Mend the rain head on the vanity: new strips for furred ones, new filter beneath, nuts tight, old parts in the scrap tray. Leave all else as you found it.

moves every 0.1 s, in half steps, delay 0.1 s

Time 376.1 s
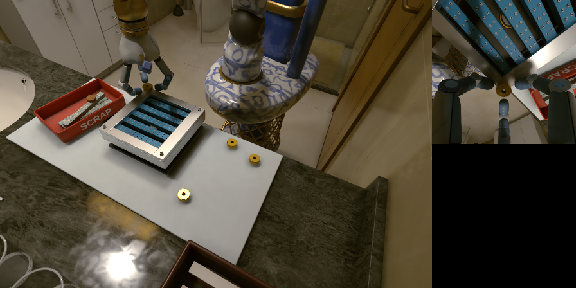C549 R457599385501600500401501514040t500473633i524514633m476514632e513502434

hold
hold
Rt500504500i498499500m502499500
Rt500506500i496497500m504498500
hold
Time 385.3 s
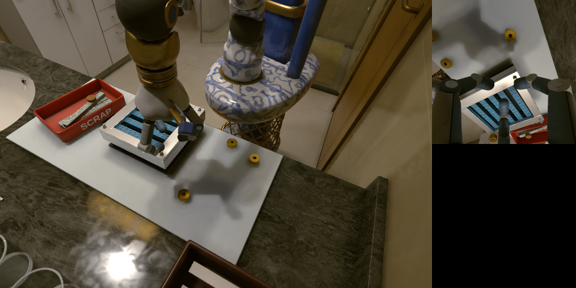C549 R478594335500600501401500486038t500473632i524513633m477513633e508512408

R530532428498390499500
R522552442498394499500
R517562459498404499500
R508556480500440500500
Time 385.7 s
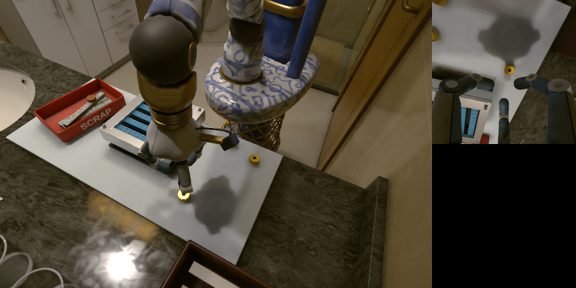C549 R484601320500600500442500419038t500473632i524513633m477513633e504521397

R504544493499476502500
R500526500
R500508500498500499500
hold
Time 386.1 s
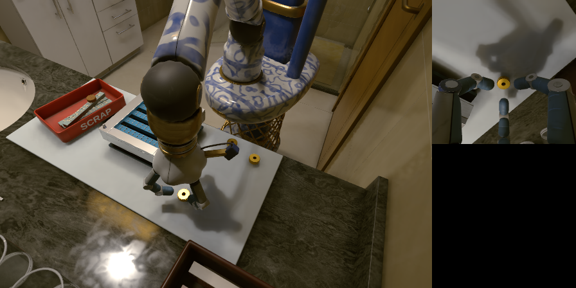C549 R485611317499600500466500406038t500473632i524513633m477513633e502525393

hold
R499500504
R501504504
R501514504
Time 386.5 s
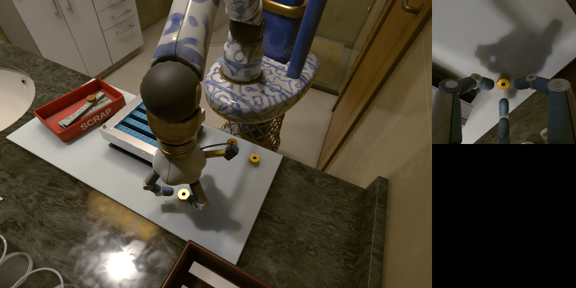C549 R485611317500600500466500406038t500473632i524513633m477513633e502525394

R499522502
R500526500
R500524500
R500516500
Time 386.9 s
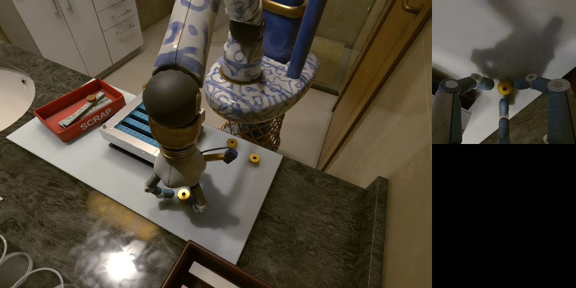C549 R485615318500600500466500406038t500473632i524513633m477513633e501526393

hold
hold
hold
Rt500505501i495498500m505497500
hold
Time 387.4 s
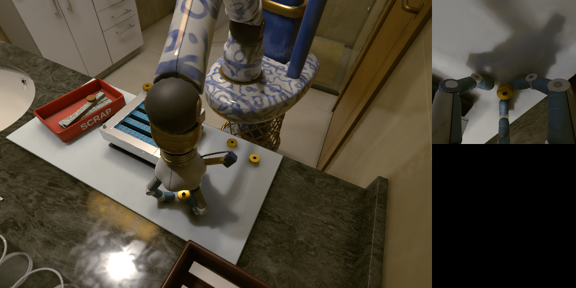C549 R485617318500600500466500406035t500475632i523513633m478513633e501526392

Ri495497500m505497500
Rt500503500i495497500m505497500
Rt500503500i495497500m505497500
Rt500503500i499500500m502499500
